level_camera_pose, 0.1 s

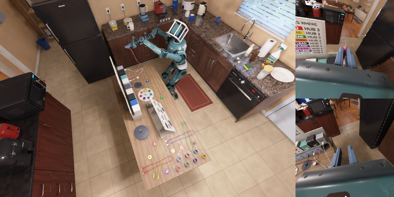R -198 1160 1716, -90 42 -15, -17 0 99, 21. L -333 966 1377, -94 33 -7, -8 -1 100, 11. Base. Camera 1508, -7 84 53, 100 8 0
R450790679410542485483500599021 L417742594406533493492499600011 B500500500

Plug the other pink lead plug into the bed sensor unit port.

L416743581411542481479499598000
